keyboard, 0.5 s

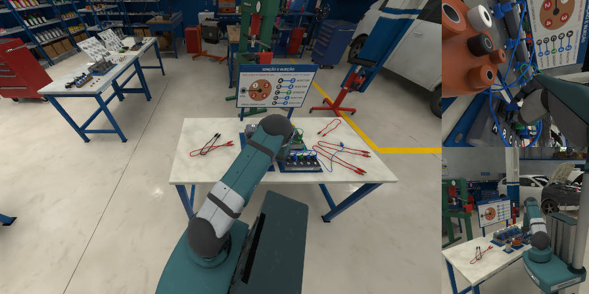R 416 750 637, 55 83 4, 15 -15 98, 3, tips 9 34 124, 16 61 125, 7 45 63. Base. Head -65 46. Camera 1626, 0 72 69, 100 0 0

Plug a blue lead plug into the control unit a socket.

> a1 f6 x3 thumb 3 17 -10 index 4 -17 -11
